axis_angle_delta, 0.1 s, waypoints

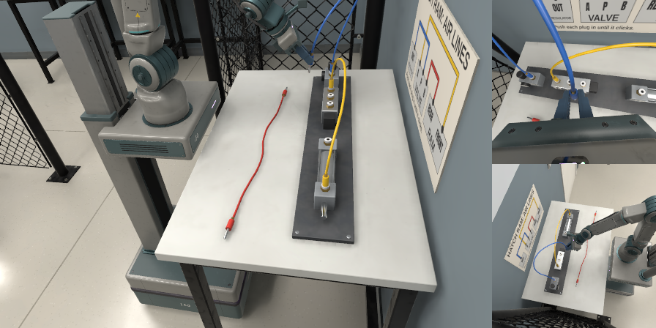R 503 95 1078, 57 22 -79, 26 -96 -9, 14. Base. Camera 586 -910 1542, -23 73 -64, 97 21 -11

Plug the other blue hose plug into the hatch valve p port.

position: 2.4 3.9 -7.0; rotation: -0.24 -0.47 -0.85 12.8; gripper: 0.0
base: 0.0 0.0 0.0
